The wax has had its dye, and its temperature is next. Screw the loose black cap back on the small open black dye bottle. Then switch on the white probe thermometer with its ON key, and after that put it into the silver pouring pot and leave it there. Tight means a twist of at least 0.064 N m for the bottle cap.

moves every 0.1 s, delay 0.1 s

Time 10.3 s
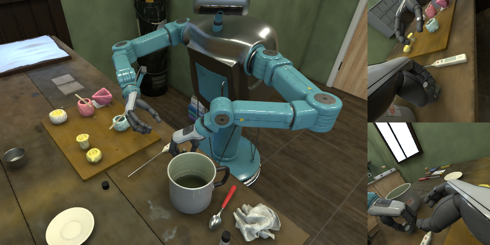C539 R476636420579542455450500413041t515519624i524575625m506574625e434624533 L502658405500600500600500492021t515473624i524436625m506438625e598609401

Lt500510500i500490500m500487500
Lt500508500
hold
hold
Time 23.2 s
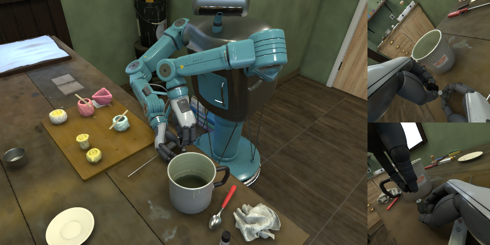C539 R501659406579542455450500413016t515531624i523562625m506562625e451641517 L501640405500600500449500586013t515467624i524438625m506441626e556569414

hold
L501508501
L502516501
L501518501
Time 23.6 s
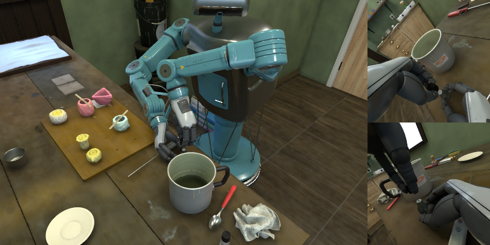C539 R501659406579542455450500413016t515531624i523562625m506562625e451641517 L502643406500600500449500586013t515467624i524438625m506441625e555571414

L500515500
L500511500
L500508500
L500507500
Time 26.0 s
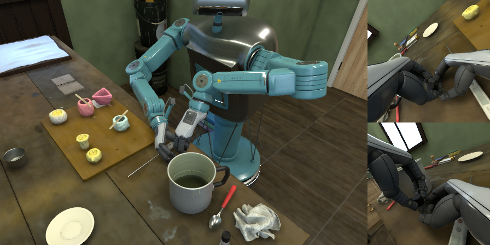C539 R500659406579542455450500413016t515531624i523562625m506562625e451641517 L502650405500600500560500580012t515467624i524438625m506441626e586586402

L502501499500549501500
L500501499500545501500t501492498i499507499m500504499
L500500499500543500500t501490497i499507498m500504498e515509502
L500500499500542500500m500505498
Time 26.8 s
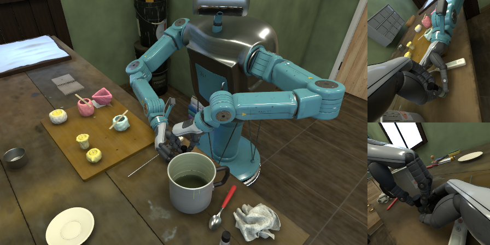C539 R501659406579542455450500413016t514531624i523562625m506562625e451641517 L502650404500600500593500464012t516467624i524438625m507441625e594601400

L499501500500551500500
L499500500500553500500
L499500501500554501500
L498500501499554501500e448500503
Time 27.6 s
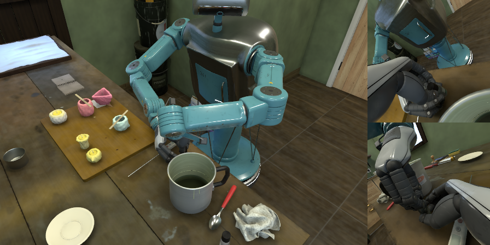C539 R501659406579542455450500413016t515531624i523562625m506562625e451640517 L501651405499600502463501407012t516467624i524438625m507442625e555603402

L500500500498554500500e468477516
L500500500498554500500e475472516
L500500500499554500500t499492498i499507498m500503499e484474514
L501500500499544500500t500495499i499504499m500502499
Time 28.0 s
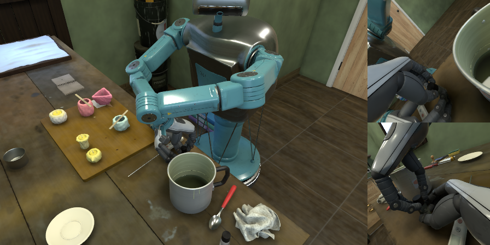C539 R500659406579542455450500413016t515531624i523562625m506562625e451640517 L501651406500600501407500463012t516467624i524438625m507442626e544593409

L500500500499522500500t500499500i500501500m500501500
Lt501500500i500499500m500499500
L500500500500500500500t500501500i500498500m500498500
Lt500502500i500498500m500498500
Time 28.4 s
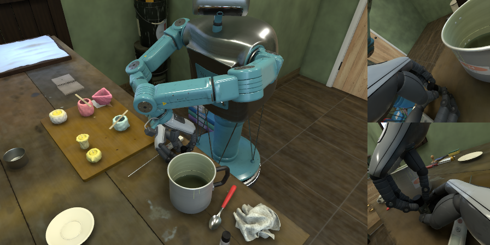C539 R500659406579542455450500413016t515531624i523562625m506562625e451640517 L501650406500600500402500482015t516468625i524436626m506440626e544592409

Lt500503500i500497500m500497500
Lt500506500i500494500m500491500
Li500495500m500490499
Li500498500m500493499
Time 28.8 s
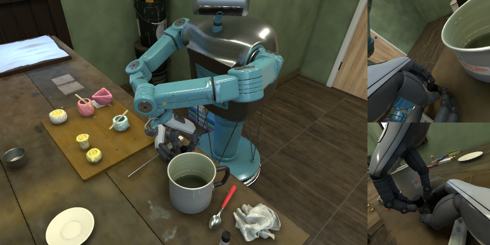C539 R501659406579542455450500413016t515531624i523562625m506562625e451640517 L501650406500600500402500481027t516473625i524431626m506432626e544592409

Lt499501500m500499500
L500500500500489500500
L500500499500469500500e503503498
L501500499500454500500
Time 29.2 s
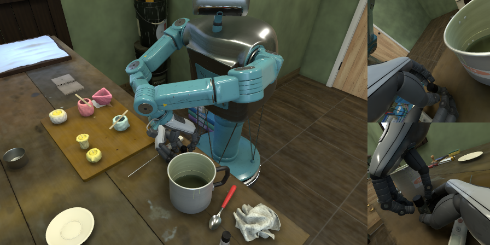C539 R501659406579542455450500413016t515531624i523562625m506562625e451640517 L501650405500600500408500461028t515474625i524431626m506431626e544592409

L501500499500449500500
L501500499501449500500e523503489
Rt502529488m500487494 L501500499501449500500
L501499499500449500500e539498488
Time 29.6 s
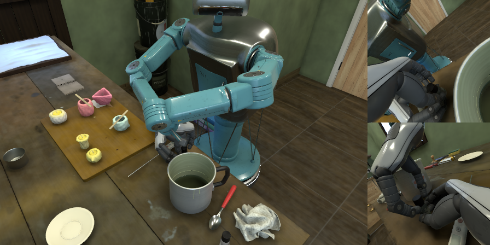C539 R501659406579542455450500413016t515531624i523562625m506562625e451640517 L501650405500600500460500408028t515474625i524431626m506431626e554594404

L501499499500449500500
L501499500500449500500
L500499500501449500500
L500500500501449500500
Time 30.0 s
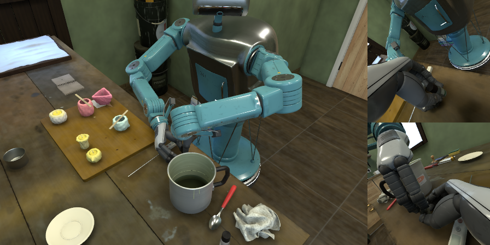C539 R501659406579542455450500413016t514531624i523562625m507562625e451640517 L502650405500600500535500406028t515474625i524431626m506431626e573594400

L501500501500449500500
L501499501500450500500e545494504
L500499501500452501500
L500499500500455501500
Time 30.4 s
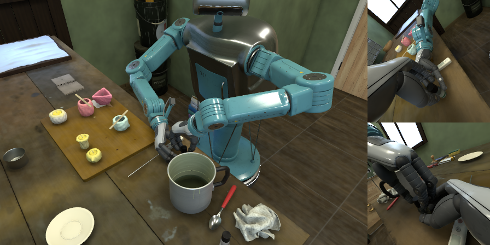C539 R501659406579542455450500413016t514531624i523562625m507562625e451640517 L502650405500600500589500454028t515474625i524431626m506431626e592592401

L500500500501459500500
L500500501501462500500e511492505
L500499501500462500500e506503501
L499499500500461500500e502510497
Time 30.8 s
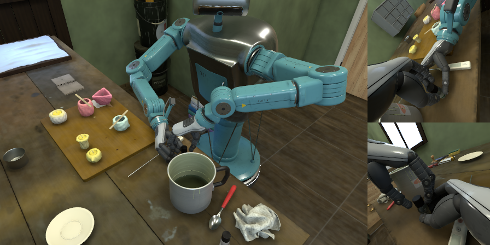C539 R501659406579542455450500413016t514531624i523562625m507562625e451641517 L502650406500600500599499511028t515474625i524431626m506431626e597590403

L499499499500459500500e493509495
L499499499500455500500
L499500499500451500500
L499499500500449501500
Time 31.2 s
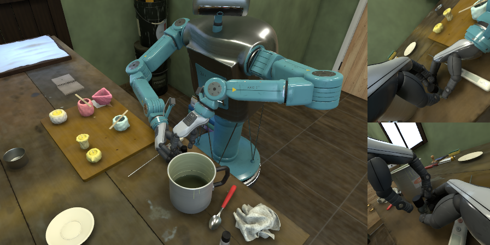C539 R501659406579542455450500413016t514531624i523562625m507562625e451640517 L502650405501600501572499569028t515474625i524431626m506431626e590590402

L499499500500448501500e451484502
Rt504529488 L499500500500448500500
L499500500500451499500e450487508
L500500500500468499500
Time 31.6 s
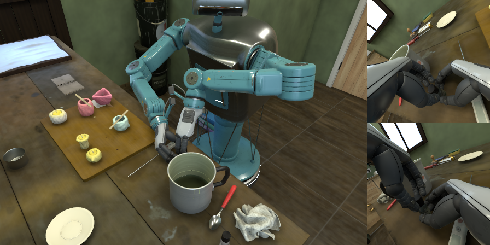C539 R501659406579542455450500413016t515531624i523562625m507562625e451640517 L502649405499600501505499600028t515474625i524431626m506431626e569584403

L500500500500487500500
hold
L500500500t500497500i500503500m500503500
Lt500494500i500506500m500506500
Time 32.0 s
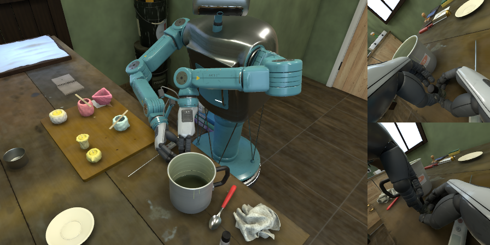C539 R501659406579542455450500413016t515531624i523562625m507562625e451640517 L502649405499600500494500600027t515474625i524432626m506432626e566584404

Li500506500
L500500500t500495500i500506500m500506500
Li500506500m500506500
Lt500500499i500506500m500506500
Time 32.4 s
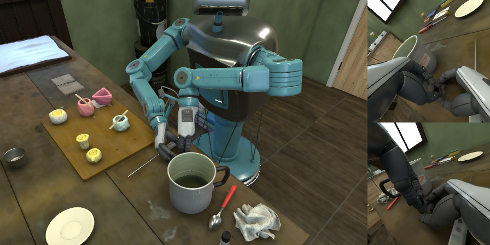C539 R501659406579542455450500413016t515531624i523562625m507562625e451640517 L502649405499600500494499600016t515469625i524439626m507439626e566584404

Lt500498499i500503499m500502499
Lt501491498i499503499m500503498
Lt502483496i498505498m499505497
Lt502478493i498508497m499509496
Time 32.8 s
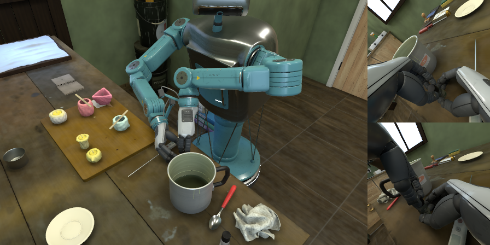C539 R501659406579542455450500413016t515531624i523562625m507562625e451640517 L502649405499600501494499600013t515468625i524440626m506440626e566584404

Lt502480494
Li498510497m500510496
hold
Li498510496
hold
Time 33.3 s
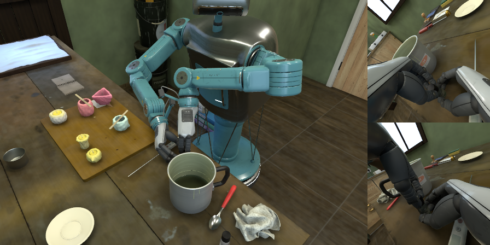C539 R501659406579542455450500413016t515531624i523562625m507562625e451640517 L502649405499600500494499600012t515467625i524440626m506440626e566584404

L500500500500503500500
L500500500500521500500
L500500500500542500500
L501500500500552500500e552512494
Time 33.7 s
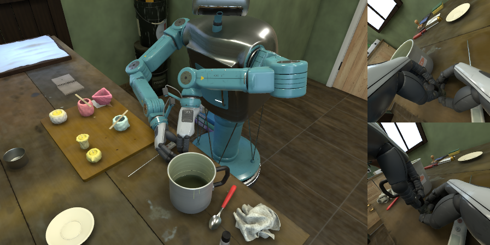C539 R500659406579542455450500413016t515531624i523562625m507562625e451640517 L502649405500600501525499597012t515467625i524441625m506441625e575586402

L501500500500554500500
L500500500500553500500
L500500499500550501500e538517502
L500501500500547501500
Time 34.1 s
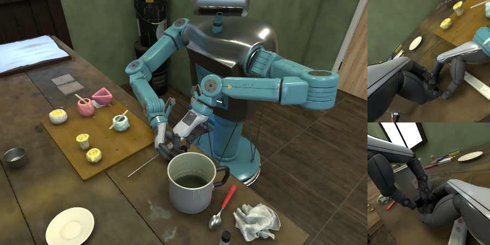C539 R501659406579542455450500413016t515531624i523562625m507562625e451640517 L502650405500600501586499552012t515467625i524441625m506441625e594593402

L500501500500544500500
L500501499500542500500
L500500499500541501500
L500500500500541501500e492514496
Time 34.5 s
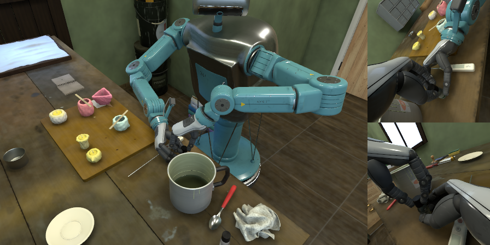C539 R501659406579542455450500413016t515531624i523562625m507562625e451640517 L502650405500600501600500491012t515467625i524441625m506441625e597597402

L500500500499543500500e481520493
L500501500499549500500
L500502500500554500500
L499501500500556500500
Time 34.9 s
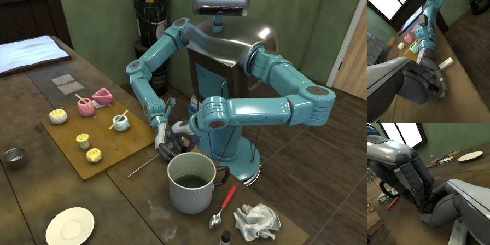C539 R501660406579542455450500413016t515531624i523562625m507562625e451640517 L502650405500600500570500429012t515467625i524441625m506441625e586603399

L499502500500556500500e449502500
L500503500500556500500
L500503500499553500500e449496507
L500503500499545499500t499481493m500508497
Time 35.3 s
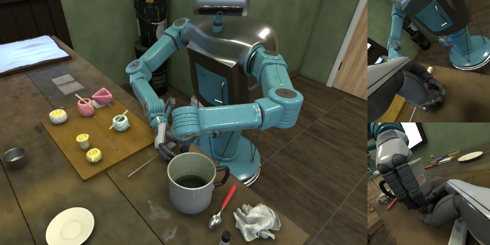C539 R501660406579542455450500413016t515531624i523562625m507562625e451640517 L502650405499600501497501400011t519467625i524440625m506442625e564604400

L500503500498537499500
L500503500498534499500t495481493m500506497e475497509
L501504499498534499500e476491509
L501504499498534499500t493482493e479484510
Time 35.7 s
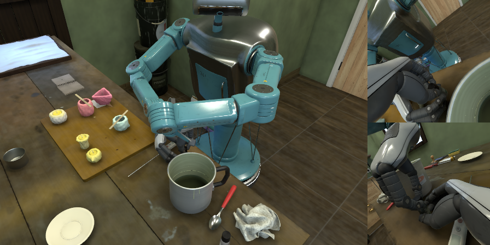C539 R500660406579542455450500413016t515530624i523562625m507561624e451641517 L501650405499600501448501415011t521467624i524439625m506443625e552602404

L501504499498533499500e483483510
L501503499498533499500e485485509
L501503498498534499500t493481493i498513496m500503499e488486509
L501503498498534500500e492486507
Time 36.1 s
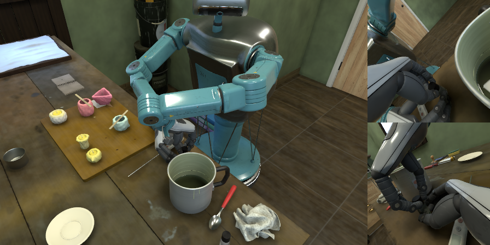C539 R501660406579542455450500413016t516530624i523562625m507561624e451641517 L501651406499600502414500449009t516466624i524438626m506446623e546595408

L501502497498529500500m500499501
Ri499484494m499488496 L501502497498517500500t502485495i497516495
Lt503492498i498510497m500499501
L501499497t502500500i500501499m500501499
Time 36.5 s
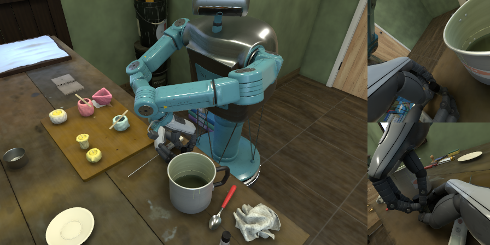C539 R500660406579542455450501413016t517531624i524563625m507561625e451641517 L501651406499600502403500474003t508460622i525440626m506446624e545593409

Lt502503501i500498500m500501499e499496501
R501499501499499500500 Lt502503500i500497500m500499499
Lt502503500i500497500m500498500
Lt502503500i500497500m500497500
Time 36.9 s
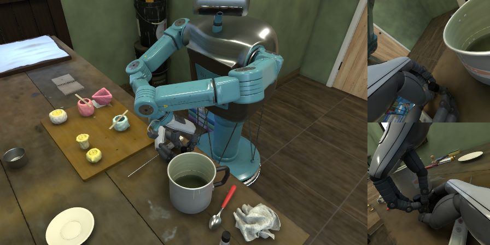C539 R501659406579542455451500413016t517531624i525563625m507562625e451640517 L501651406499600502403500474008t508464622i525436626m506446622e544592409

Lt503509501i500493500m500489501
Lt505513502i499494500m500484502
Lt505510502i499496500m500483503
Lt504505501i499500500m500492502
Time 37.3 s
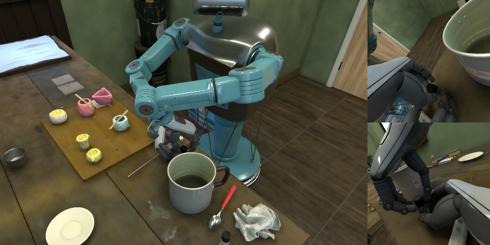C539 R501659406579542455451500413016t516531624i525562625m507562626e451640517 L501651405499600501403499474027t512474624i524430626m506434624e545592409

L500500500500499500500t502500500m500499501
L500500500500485500500
L499500499500465499500m500502500e504506497
L499500499500453499500
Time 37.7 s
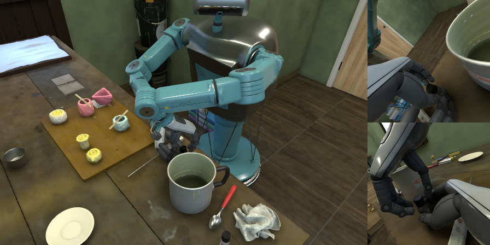C539 R501659406579542455451500413016t516531624i525562625m507562626e451640517 L501651405499600500409499459030t514475624i524431626m506430625e545593409

L500500499500450500500t503501501e519502491
L501500499500450500500t503502501
Rt502528489i497485494m499486494 L501500499500449500500t503503501
L500501500501449500500e540499488
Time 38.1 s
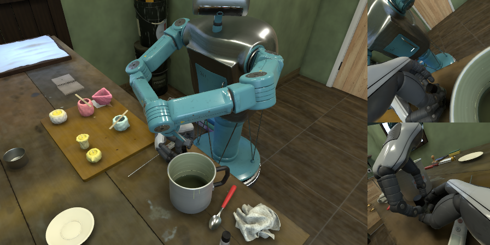C539 R501659406579542455451500413016t516531624i525562625m507562626e451640517 L501651405500600500468499405030t516475625i524431626m506430625e556595403

L500500500501450500500t500501500e545502489
L501499500500450500500t499500500
L501499500500450500500
L500499500500450501500e549497499
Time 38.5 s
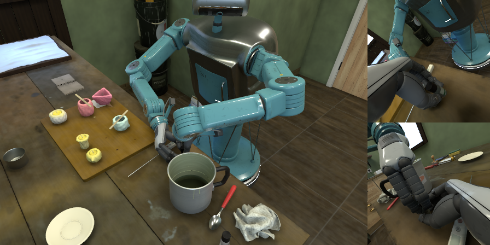C539 R501659406579542455451500413016t515531624i525562625m507562626e451640517 L501651405500600500542499409031t516476625i524431626m506430625e575595400

L500500501500450501500
L501500501501451500500e540492505
L501500501501453500500
Rt504529488 L500499501501464501500
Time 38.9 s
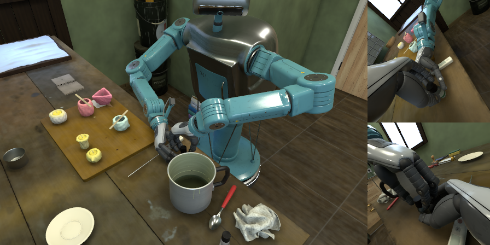C539 R501659406579542455451500413016t515531624i525562625m507562626e451639517 L502651405501600500591499460031t516476625i524431626m506430625e592592402

L499500501501483501500
hold
L500500500500500500500
Lt499494500i500506500m500505500
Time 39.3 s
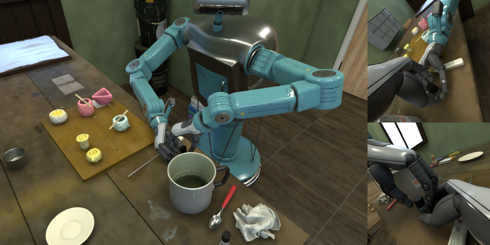C539 R501659406579542455451500413016t515531624i525562625m507562626e451640517 L501651405500600500597501474031t516476625i524431626m506430625e595591402

hold
Lt499494500i500506500m500505500
Lt500494500i500507500m500505500
Lt500495500i500506500m500505500
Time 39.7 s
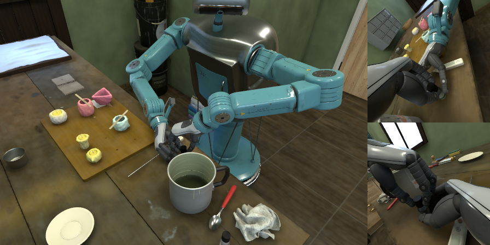C539 R501659406579542455451500413016t515531624i525562625m507562626e451640517 L501651405499600500597501474018t515470625i524438626m506436625e595591402

Lt500497500i500502500m500505500
Lt500500499i500501499m500505500
Lm500505500
Lt500494499i499505499m500501499
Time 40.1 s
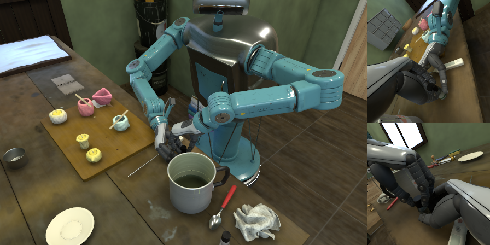C539 R501659406579542455451500413016t515531624i525562625m507562626e451640517 L501651405499600500597501474015t515470625i524439626m506441626e595591402

Lt501488497i499507498m500502498
Lt501487497i499507498
Lm500503498
Li499507498
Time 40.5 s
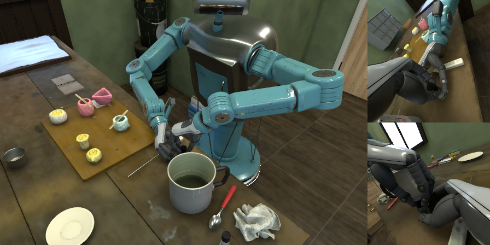C539 R501659406579542455451500413016t516531624i525562625m507562626e451640517 L501651405499600500597501474013t515468625i525440626m506441625e595591402

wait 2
Rt502515495i498492497m499493497 Li498508498m500504499
Rt499500500i500499500m500499500 Lt501488497
Rt500499500i500501500m500501500
Rt500499500i500502500m500502500
Rt500499500i500502500m500503500 Lm500504498
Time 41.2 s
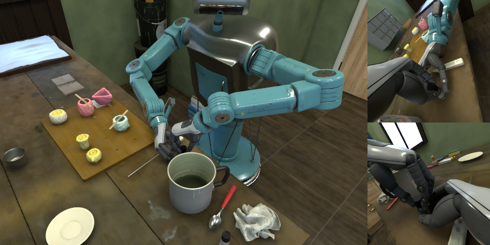C539 R500659406579542455451500413020t515528625i525563625m507563626e451640517 L501651405499600500597501474012t515468625i524440626m506441625e595591402

Rt500498500i500503500m500503500 Lt502487496
Rt500492499i500508500m500510499
Rt500490499i499511500m500511499
Rt500492500i499508500
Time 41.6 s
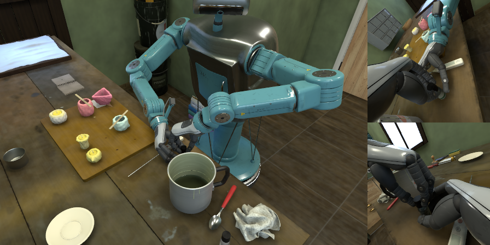C539 R501659406579542455451500413026t515526624i525567625m507567626e451640517 L501651405499600500596501474012t515467625i524440626m506441625e595591402

Rm499504500 Li498509497m500505498
Lt502487496
hold
Lm499505498
R499500500
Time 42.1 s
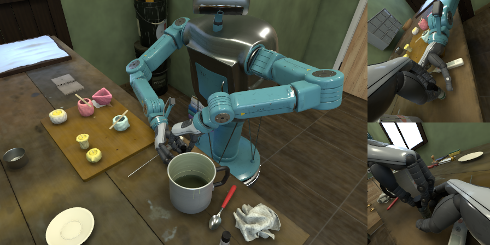C539 R501659406579542455451500413043t515518624i524575625m506576625e451640517 L501651405499600500596501474012t514467625i524440626m507441625e595591402

hold
hold
R494497503
R485492509
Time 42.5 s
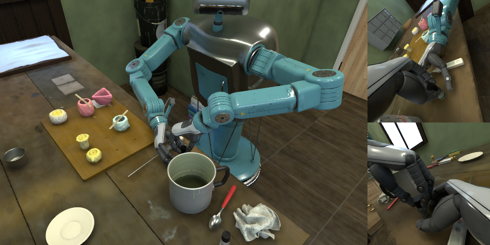C539 R500659406579542455451500413043t515518624i524575625m506576625e450639518 L501651405499600500596501474012t514467625i524440626m506441625e595591402

R475486516 L500496500
R467481522501501501500 L500488500
R463478527501503501500 L493480493500498500500
R464476530502504502500 L482475482500494500500
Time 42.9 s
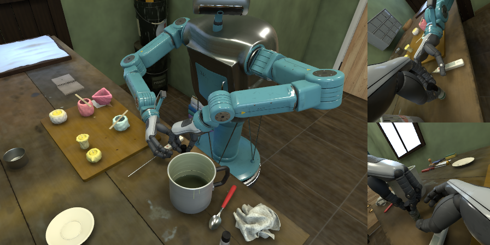C539 R488653414578543454449500414043t515518624i524575625m506576625e440634528 L501648405499600501597501474012t514467625i524440626m506441625e594590402

R465476531502505503500 L471477476500492499500
R466476531502506503500e477483533 L463484474500491499500
R466477532503506503500 L458491475500490500500
R465476531503505503500 L456496474499490501500
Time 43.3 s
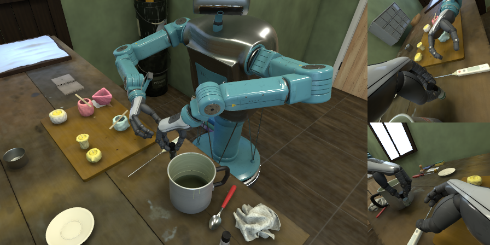C539 R475644425573547450443500418043t515518624i524575625m506576625e433630539 L490640396500600501599500484012t514467625i524440626m506441625e584587402

R466475531502505503500 L462497470499490501500e459498503
R466476532502505503500 L471499463499489500500e464501505
R466477531503505503500 L486501456499488500500e474507502
R466477531503505503500 L502503452500488500500t503486496e488508501
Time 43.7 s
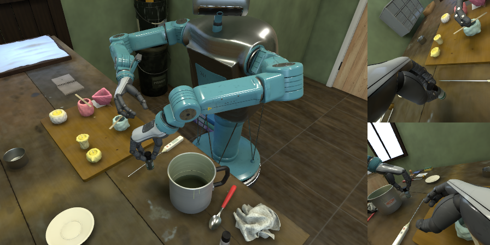C539 R458632441565552445435500424043t515518624i524575625m506576625e426619558 L473638381501600501600499501012t514467625i524440626m506441625e563588403

R470478528502505503500 L515504451499489501500
R475482524502504502500 L519505453499490501500
R483489515502503501500 L517512453499490500500
R493496506501501501500 L511520455500491500500
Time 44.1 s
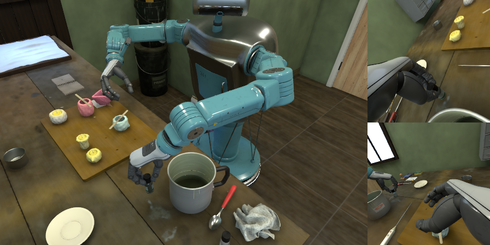C539 R446625451560556443431500428043t515518624i524575625m506576625e425615567 L478640363500600501599500516012t515467625i524440626m506441625e562591403

L506523466500493500500
R500500500 L503520481499496500500
L501513492
L500509497
